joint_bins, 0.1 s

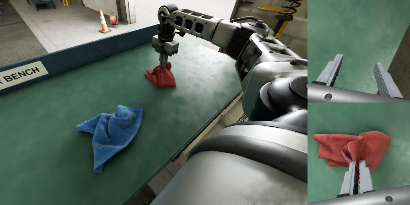R joints 78 65 -73 69 -97 90 -88, 493 -483 320, 6 0 -100, -100 -3 -6, 5. L joints 122 64 -107 116 -72 95 -38, 372 273 431, 0 0 -100, -100 -1 0, 59. Torso joints 363. Base. Head -43 46. Camera 99 -55 657, 51 -48 -72, -68 -73 0

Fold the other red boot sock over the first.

128 125 128 122 128 126 120 7 128 128 128 128 128 128 128 136 128 128 128 128 128 128
